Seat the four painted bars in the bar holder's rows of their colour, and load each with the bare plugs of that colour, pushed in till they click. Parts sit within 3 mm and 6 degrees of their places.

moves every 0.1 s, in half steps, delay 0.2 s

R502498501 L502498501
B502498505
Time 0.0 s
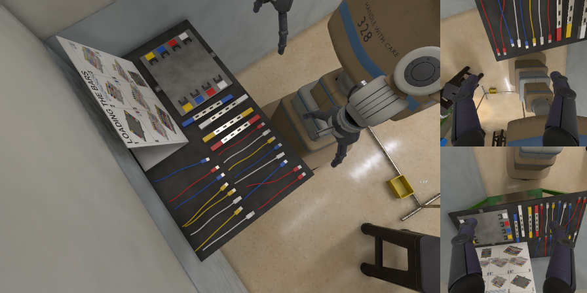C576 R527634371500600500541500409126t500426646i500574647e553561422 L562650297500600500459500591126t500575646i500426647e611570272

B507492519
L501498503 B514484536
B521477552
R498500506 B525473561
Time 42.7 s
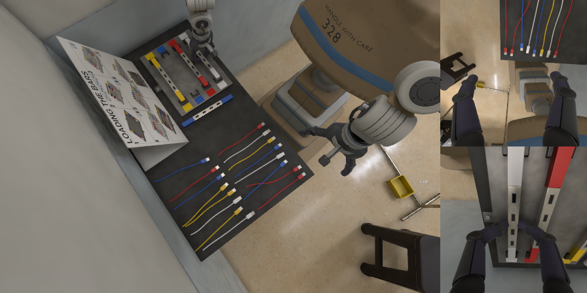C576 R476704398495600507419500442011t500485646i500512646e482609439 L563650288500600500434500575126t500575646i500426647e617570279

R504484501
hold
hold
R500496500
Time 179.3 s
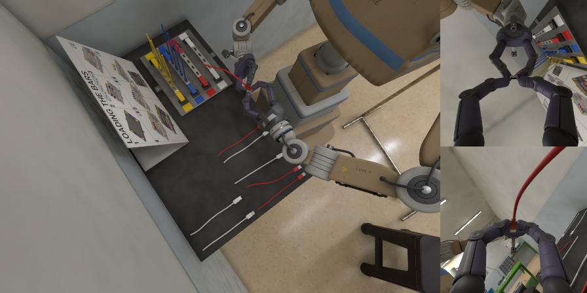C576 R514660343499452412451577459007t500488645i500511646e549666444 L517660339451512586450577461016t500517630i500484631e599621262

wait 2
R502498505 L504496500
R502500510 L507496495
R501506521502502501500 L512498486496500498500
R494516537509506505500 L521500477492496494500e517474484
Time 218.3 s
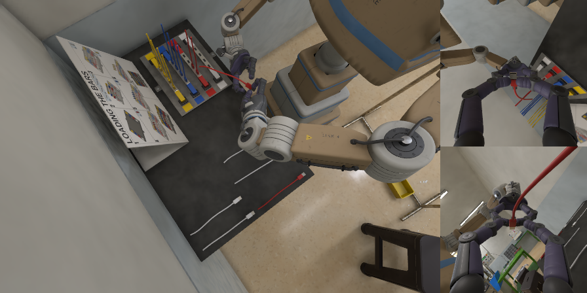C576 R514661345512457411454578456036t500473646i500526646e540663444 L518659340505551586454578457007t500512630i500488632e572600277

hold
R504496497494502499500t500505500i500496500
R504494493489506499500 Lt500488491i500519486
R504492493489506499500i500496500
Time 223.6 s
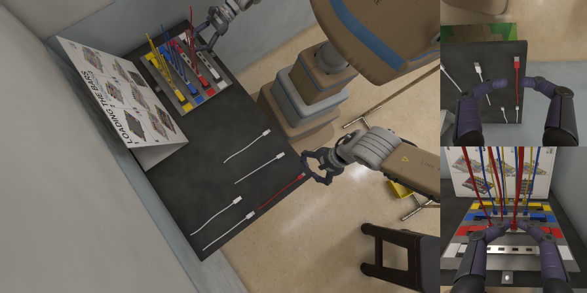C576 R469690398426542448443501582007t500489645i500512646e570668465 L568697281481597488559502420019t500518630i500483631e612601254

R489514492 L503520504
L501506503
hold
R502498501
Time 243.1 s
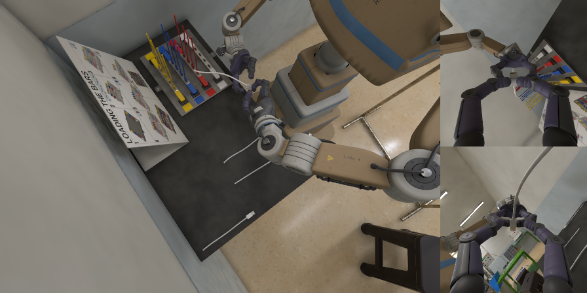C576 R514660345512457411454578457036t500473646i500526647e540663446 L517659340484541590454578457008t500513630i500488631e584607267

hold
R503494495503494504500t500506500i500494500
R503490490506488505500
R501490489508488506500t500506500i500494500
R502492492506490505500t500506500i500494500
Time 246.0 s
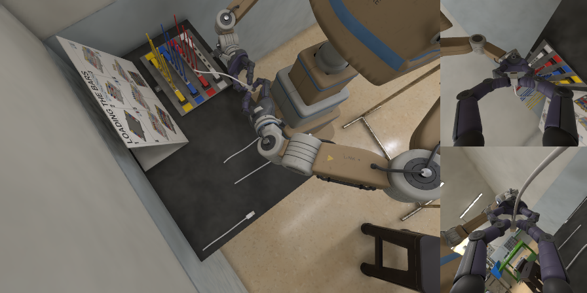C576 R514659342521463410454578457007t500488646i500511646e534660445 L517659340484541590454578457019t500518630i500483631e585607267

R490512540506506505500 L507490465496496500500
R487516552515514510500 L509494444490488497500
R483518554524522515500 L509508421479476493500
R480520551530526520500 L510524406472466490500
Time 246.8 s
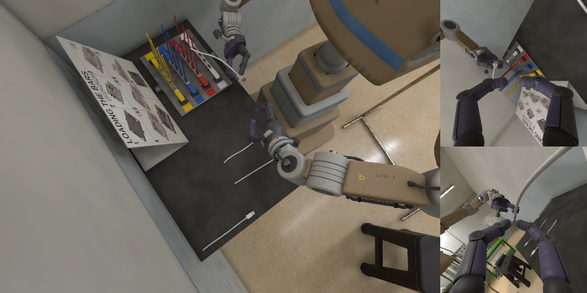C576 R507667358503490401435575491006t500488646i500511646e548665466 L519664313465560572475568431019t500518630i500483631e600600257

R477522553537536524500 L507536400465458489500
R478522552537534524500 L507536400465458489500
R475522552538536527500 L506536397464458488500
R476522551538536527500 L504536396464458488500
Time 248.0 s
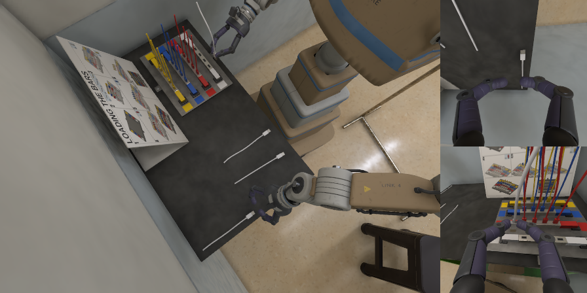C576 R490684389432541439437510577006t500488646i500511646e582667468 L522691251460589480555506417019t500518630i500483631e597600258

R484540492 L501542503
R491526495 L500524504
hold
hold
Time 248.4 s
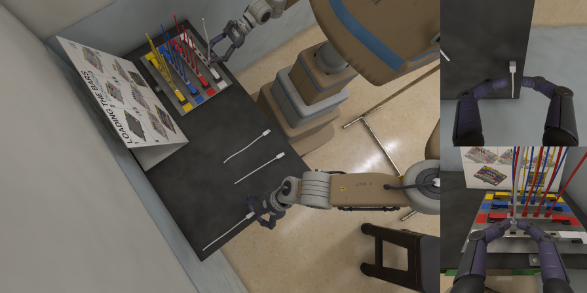C576 R485695390425542449444499583006t500488646i500511646e584667460 L522704246464589473560500420019t500518630i500483631e592608262

R502498501 L503498504
hold
hold
hold
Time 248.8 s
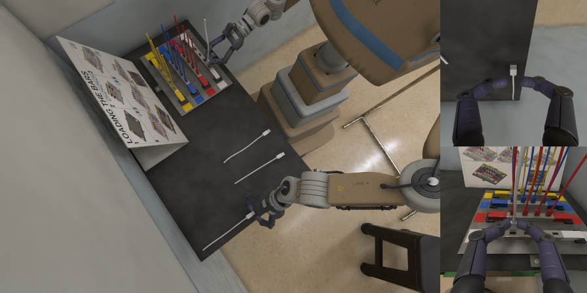C576 R485696389424541449444499583006t500488646i500511646e584667460 L522705247463589472560500420019t500518630i500483631e592609262

hold
hold
R501500503 L499500502500502500500
R501504503500502500500 L497504501500504500500
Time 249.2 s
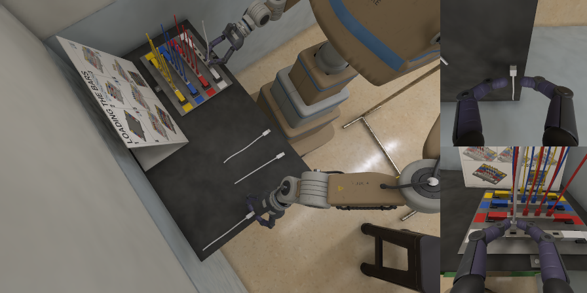C576 R485696389424542449444499583006t500488646i500511646e584667459 L522706247463589472560500420019t500518630i500483631e592609262

R501506503 L496512500499506497500
R501506503 L495518497499506497500
R500506504 L496520500500504500500
R501504503 L499518502
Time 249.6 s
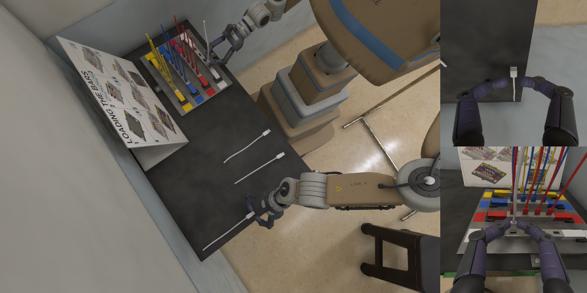C576 R485697389424542450444499583006t500488646i500511646e584667459 L521707246463589473558500419019t500518630i500483631e591610263

R501506503 L499510502
R501508503 L500504500
R501506503 L501500503
hold
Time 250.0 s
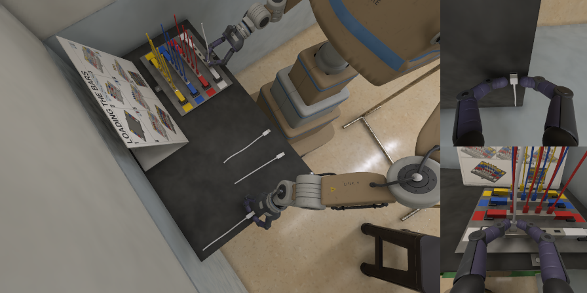C576 R484699390424541450445499583006t500488646i500511646e584667459 L520712246463589474557500418019t500518630i500483631e590614265

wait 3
Ri500463476
hold
L501494503
hold
hold
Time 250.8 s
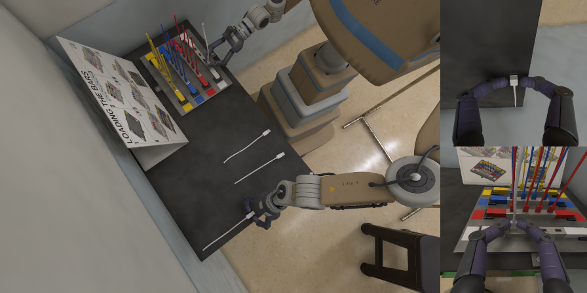C576 R484699390424541450445499583006t500488646i500511646e584667459 L520712246463589474557500418019t500518630i500483631e590614265

hold
R501504503 L501498503t500494500i500505500
R501508503 L501500503
R501512503 Lt500494500i500505500
R501514503 Lt500496500i500506500
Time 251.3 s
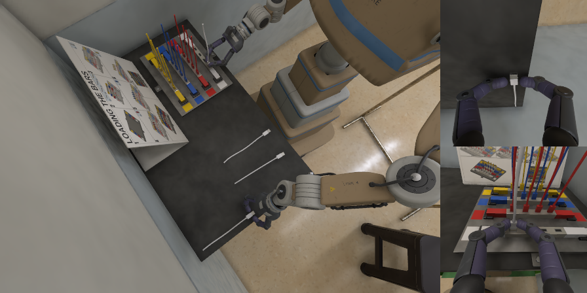C576 R484700390424541450445499583006t500488646i500511646e584667459 L520712246463589474557500418017t500517630i500483631e590614265

R501516503 Lt500500499i500504498
R501514503 Lt500496496i500511494
Li500510493
Lt500495497i500507496
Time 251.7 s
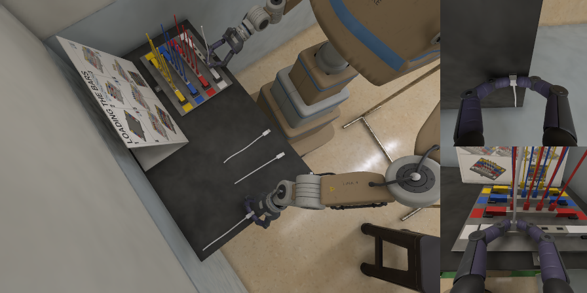C576 R484701390424541450445499583006t500488646i500511646e583668459 L520712246463589474557500418008t500512631i500487632e589614265

R501510503 Li500507496
Lt500494497i500508496
Li500509496
R501508503t500518492i500472485 Lt500493497i500510495
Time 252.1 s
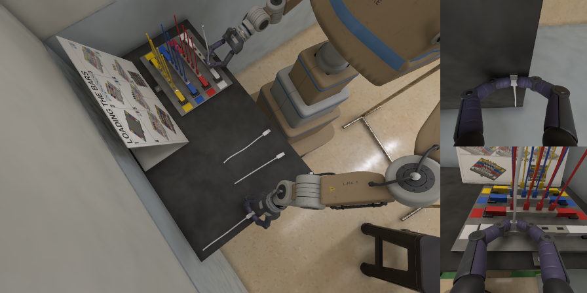C576 R484701390424541450445499583006t500488646i500511646e583668459 L520712246463589474557500418008t500513630i500488630e589614265

R501504503t500506498i500491497 L499490502
R501500503t500499500i500501500 L501478503t500492496i500512494e497482496
R501498503t500497500i500503500 L501460503t500492495i500513493
R503496504t500495500i500505500 L504444505t500491495i500514492
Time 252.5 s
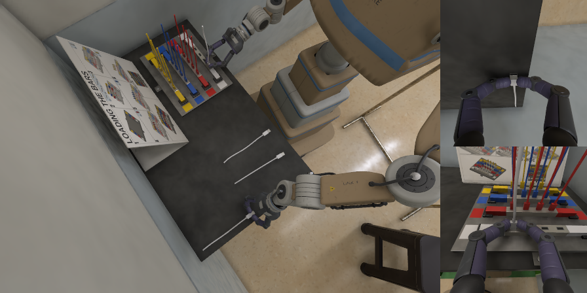C576 R485701390424541450445499583008t500487646i500512647e584667459 L520711246463589474557500418008t500512630i500488631e589612264

R510488507t500486499i500515499 L505430507500502500500t500490494i500515491
R522478514t500486500i500513500 L504418513503504499500
R542466524496496498500t500492500i500509500 L505416530509510500500i500517490
R552456522491492495500i500503500 L503424551516518504500t500489493i500517489
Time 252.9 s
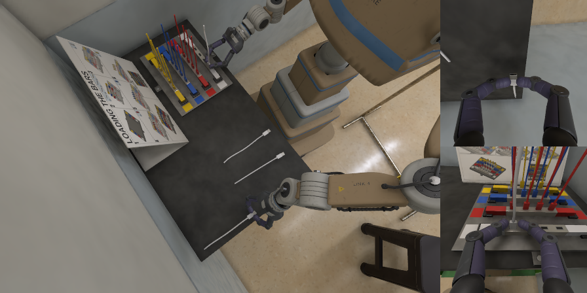C576 R485701390424542450445499583020t500481646i500518647e584667459 L520701246462589474556500417007t500512630i500488631e592606261

R544456498477484488500t500501500 L502438573523526508500
R528462472466476482500 L500452586529532509500t500488492i500519488
R520466461461470480500 L497460593531536509500e528486490
R519466458459468479500 L496462595531538509500
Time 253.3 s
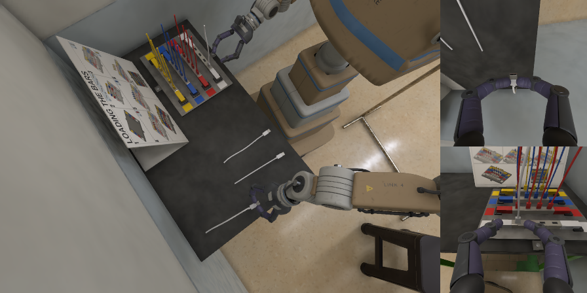C576 R494693392429541442440507580037t500473646i500526647e589664468 L521686256457590488546510412007t500512630i500488631e599598257

R520466456458466476500 L498462598534538509500
R520466456460466477500 L499462597534538509500
R520466456460466477500 L499462597533538510500
R519468458460468477500 L499462594533536510500
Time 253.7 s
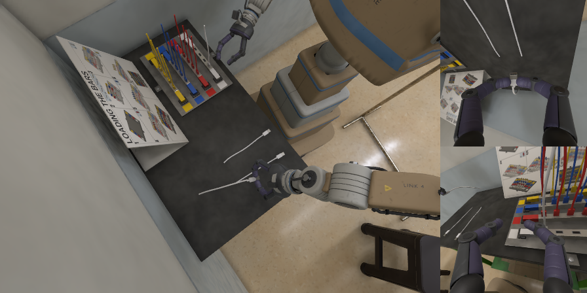C576 R499686383449530419428537559037t500473646i500526646e577664477 L520679276453586519521532408007t500512630i500488631e604596256

R520468456457468478500 L497462597533538510500
R520468456459468479500 L498464596533538510500
R520466454460468477500 L497464597533538510500e464508513
R520466454460468477500 L497464597533538510500e459512517
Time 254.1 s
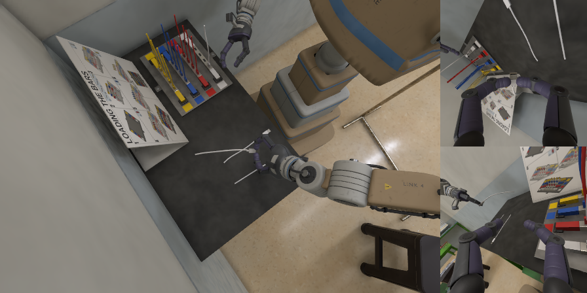C576 R505678371476508403427564523037t500473646i500526646e562666475 L520670299457573553491555417007t500512630i500488631e602599256

R521468455459468479500 L498462596531536509500
R521468455461470480500 L498464596531536509500
R520466454464472479500 L497468593529534509500
R521466450465472480500 L495476588528530508500t500490493i500516490
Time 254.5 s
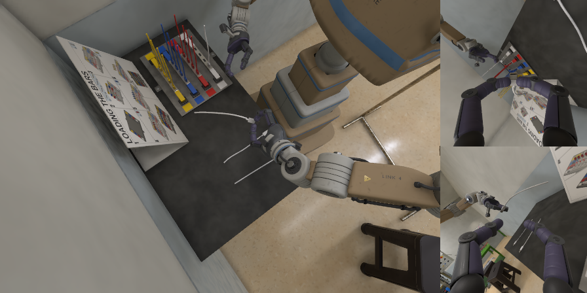C576 R509672363495484401436576491037t500473646i500526646e553666467 L519663317469558575470569434007t500512630i500488631e596600259

R518466444472478485500 L496490572518518505500t500491494i500514491
R515468445482486491500 L497500550510508503500t500492495i500513493
R512472455491492495500 L499504531t500494496i500509495
R508482472 L500504518
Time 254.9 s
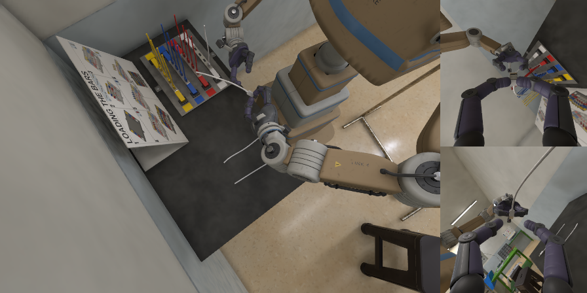C576 R513665352509460409451578461037t500473646i500526646e542664453 L518658335483542589455577455007t500512630i500488631e586605265

R504490488 L500500509
hold
hold
hold
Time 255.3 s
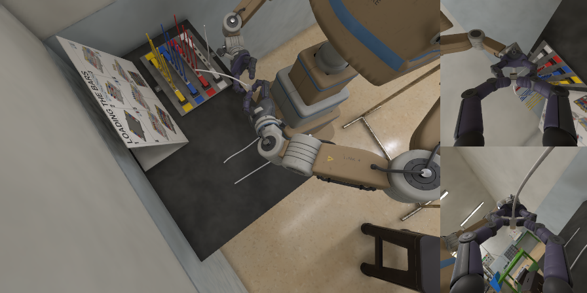C576 R514661345512456411455578456037t500473646i500526646e540663446 L518659340484540590454578457007t500512630i500488631e585608266

hold
hold
L504498502
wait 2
Rt500501500i500499500
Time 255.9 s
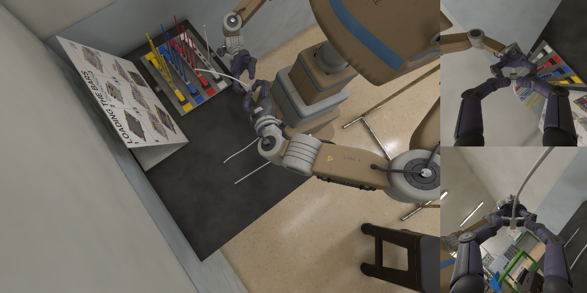C576 R514661345512457411454578456037t500473646i500526646e540663446 L518660340484540590454578457007t500512630i500488631e585608266

R502494496503498504500t500505500i500495500
R502490492504494505500
R500488491505494503500t500505500i500495500
R501490494504494502500t500504500i500495500
Rt500504500i500495500
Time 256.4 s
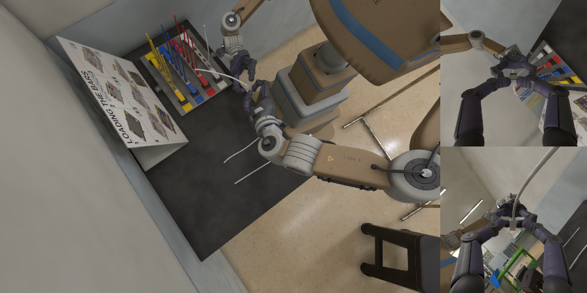C576 R514660343515459410454578457027t500478646i500522646e538662446 L518660340484540590454578457007t500512630i500488631e585608266

R502496501t500504500i500495500
Rt500504500i500495500
R502496501t500504500i500495500
Rt500504500i500495500
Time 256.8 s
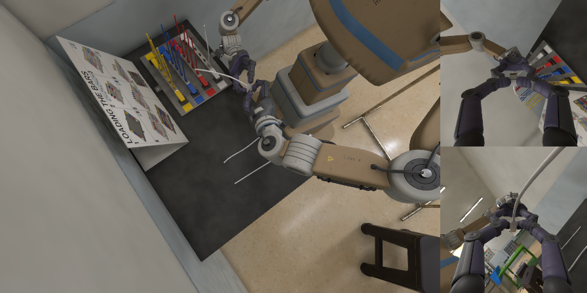C576 R514659343517460410454578457018t500482646i500517646e537662445 L518660340484540590454578457007t500512630i500488631e585608266

Rt500504500i500495500
Rt500499500i500495500
Rt500509496i500487494
Rt500518491i500473485
Rt500526486i500465477
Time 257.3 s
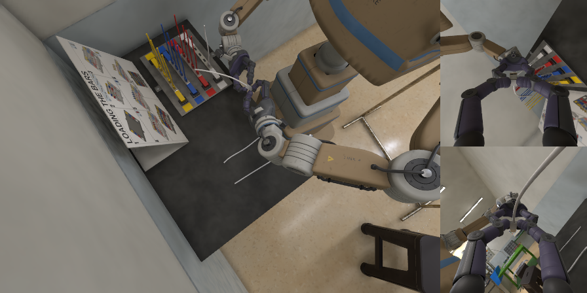C576 R514659343517460410454578457011t500486646i500513647e537662445 L518660340484540590454578457007t500512630i500488631e585608266

hold
Rt500525487i500465478 Lt500496498i500507497
Lt500499499i500502499
Lt500501500i500499500
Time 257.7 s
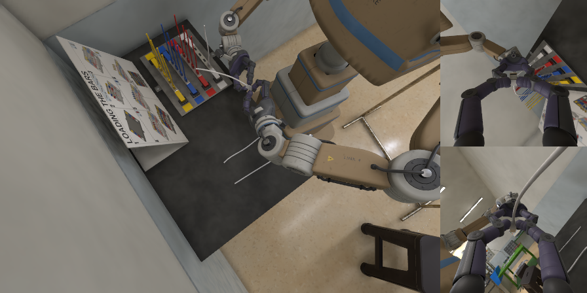C576 R514659342517460410454578457007t500487645i500511646e537662445 L518660340484540590454578457007t500512630i500488631e585608266

Lt500504500i500496500
Lt500506500i500494500
hold
Lt500502500
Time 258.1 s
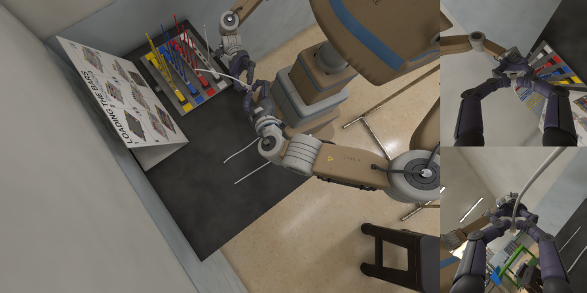C576 R514659343517460410454578457007t500488645i500511646e537662445 L518660340484540590454578457009t500513630i500487631e585608266

hold
Li500500499
hold
R502498505
R501500512 L504496497
R498506521502502501500 L506492488498500499500
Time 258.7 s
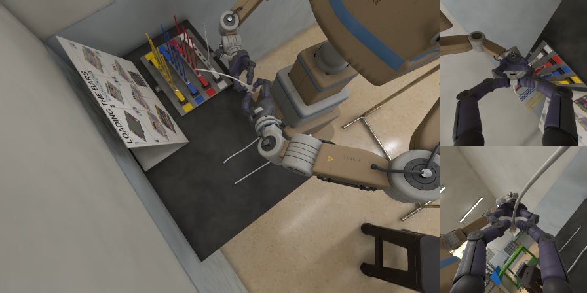C576 R514659343517460410454578457007t500488645i500511646e537662445 L518660340484540590454578457018t500518630i500483631e585608266

R490512540508508506500 L512490472495496497500
R484518557517514511500 L519494460491490495500
R481520562526520516500 L531508458480480490500
R479520561530526520500e543510579 L539524459470470484500
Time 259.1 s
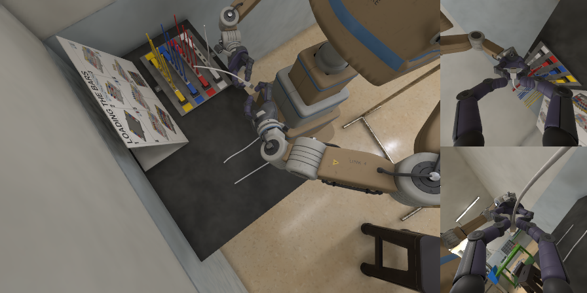C576 R512662348514464408451578462007t500488645i500511646e539663449 L519659335482543589456577454018t500518630i500483630e587606265

R477518562535530523500 L543532461466466482500e548472473
R473520565539534525500 L545536460465466482500
R472520562537534524500 L542534463465466482500
R471522564540534523500 L543536461465464480500
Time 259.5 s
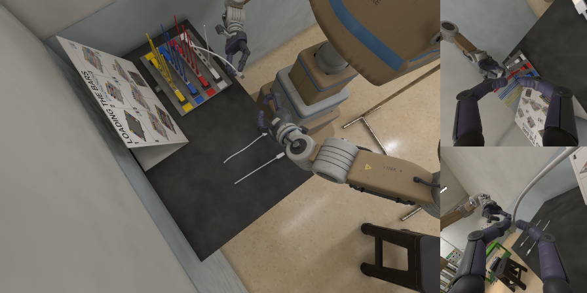C576 R507667361499489401435575492007t500488645i500511646e548665466 L527665326471562573476569432018t500518630i500483630e598601258

R474522563540534523500 L542536463465464480500
R474522563539534525500 L544536464465464480500
R473522560539534525500 L544536464465466482500
R473522560539534525500 L542536463463464481500
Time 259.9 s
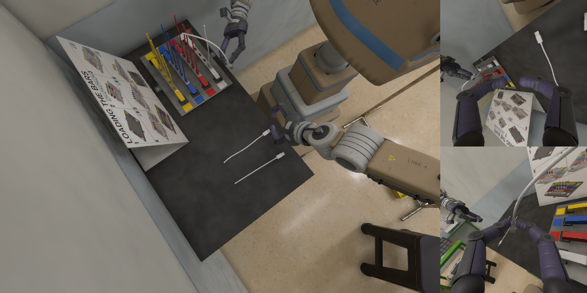C576 R500673374475515404425560529007t500488645i500511646e558664478 L535673317465581547505551414018t500518630i500483630e603598256

R474522559539534525500 L539536464465464480500
R474524559539534525500 L539540464465466480500e439486527
R474524559539534525500 L539546464465466482500
R472528553537532524500 L536552465466468482500
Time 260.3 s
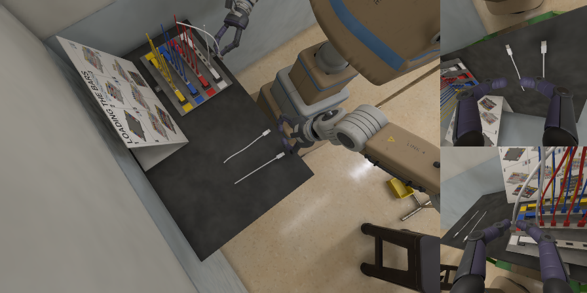C576 R493679389446535424429529564007t500488645i500511646e572663481 L545683307470595512537523410018t500518630i500483630e596595259

R467540542533530519500 L529564475473474486500
R463550524526524516500 L520572483480482490500
R463552501517514511500 L511566492
R469548486509506505500 L505552498496496498500
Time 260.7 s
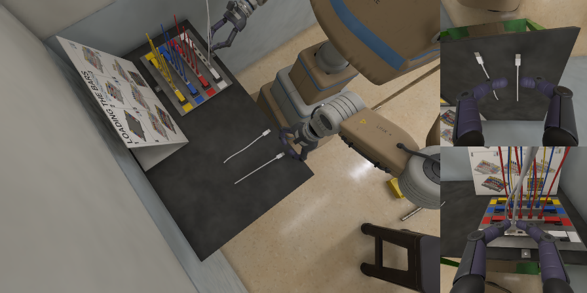C576 R486686398428541444440505580007t500488645i500511646e582664474 L551695301479597491554504416018t500518630i500483630e586598265

R479534484 L502536501
R489518492500502500500 L502520501
R495506497
hold
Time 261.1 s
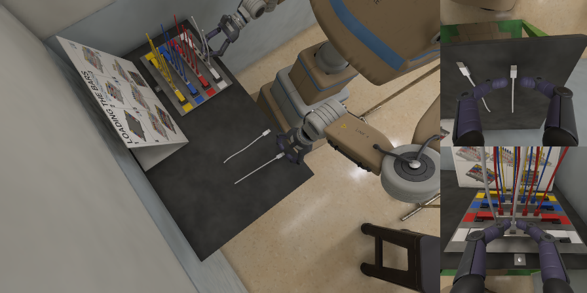C576 R480695396425542449443499582007t500488645i500511646e581667466 L551705300481597487556500417018t500518630i500483630e583606268

R502498501
L501498503
hold
hold
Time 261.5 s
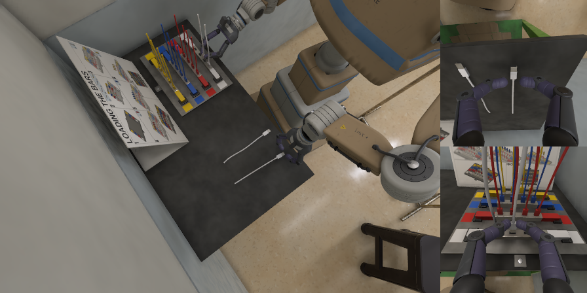C576 R480696396425542449444499583007t500488645i500511646e580667465 L551706300481597487556500417018t500518630i500483630e583607268

hold
hold
hold
hold
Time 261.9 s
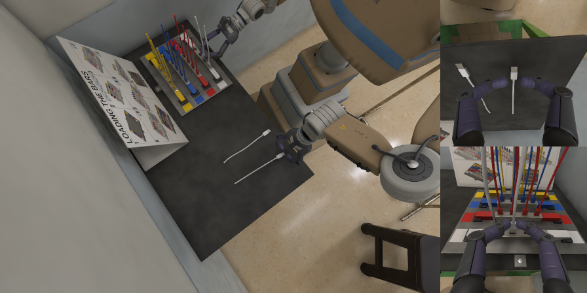C576 R480696396425542449444499583007t500488645i500511646e580667465 L551706300481597487556500417018t500518630i500483630e583607268

hold
R500500500499500502500 L500502500498504499500
R501502498498500504500 L501506498498506499500
R503504499 L499514497501508498500
R502504501 L497520496501510498500
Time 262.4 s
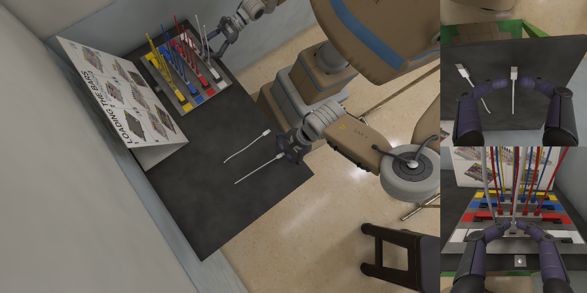C576 R480696396424541449444499583007t500488645i500511646e580667465 L551706300481597487555500417018t500518630i500483630e583607268

R502506501 L496522498500508500500
R501506503 L498518499
R502506501 L500510500
R502508501 L502504501e496500503
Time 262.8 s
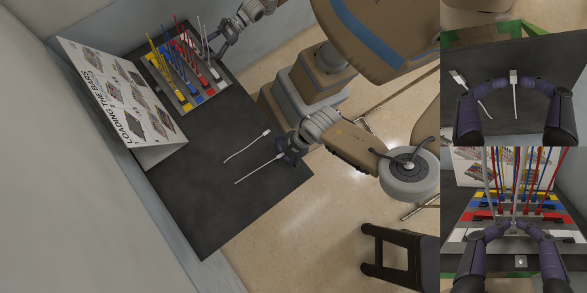C576 R480698396424540449444499583007t500488645i500511646e580667464 L550710299481598488550499414018t500518630i500483630e584610268

R502506501
L501498503
hold
hold
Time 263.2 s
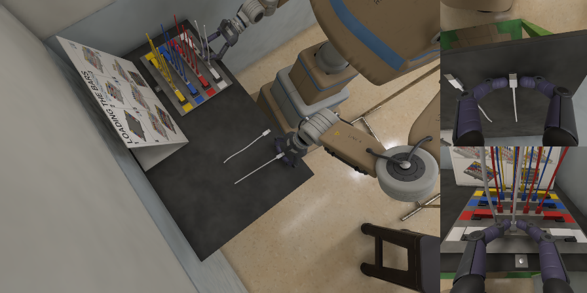C576 R480699396424540449444499583007t500488645i500511646e580667464 L550712299481597488550500414018t500518630i500483630e583611268

R502504501 L502500501t500495500i500505500
R502510501 L500502500
R502512501 Li500505500
R502514501 Lt500496500i500505500
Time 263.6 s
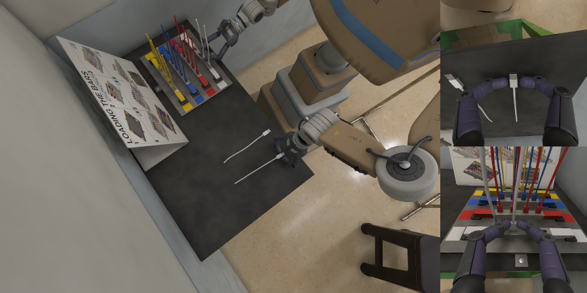C576 R480699396424540449444499583007t500488645i500511646e580667464 L550712299481597488550500414017t500517630i500483630e583611268

R502516501 Lt500499498i500504498
R500514500 Lt500495496i500510494
R502512501 Lt500491493i500516489
Li500516490
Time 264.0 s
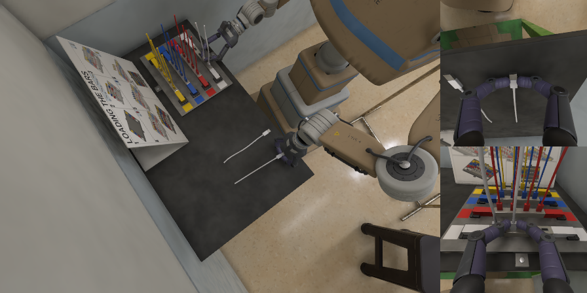C576 R480701396424540449444499583006t500488645i500511646e580667464 L550713299481597489550500414009t500513631i500487631e583611268

Lt500489494i500517490
hold
hold
R502506501t500517492i500474486 L501490503
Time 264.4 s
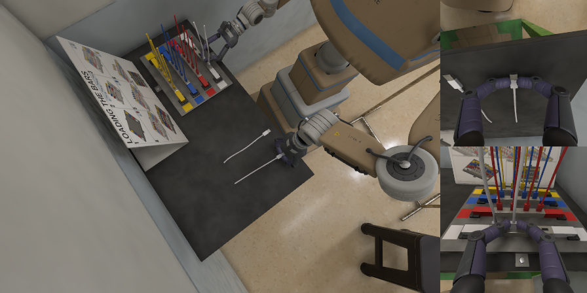C576 R480701396423539449444499583006t500488645i500511646e580667464 L550713299481597489550500414008t500513629i500488630e583611268

R502500501t500505498i500492497 L501482503
R501500503t500499500i500501500 L502466501
R501498503t500497500i500503500 L504452502
R506492510t500495500i500506500 L503436504
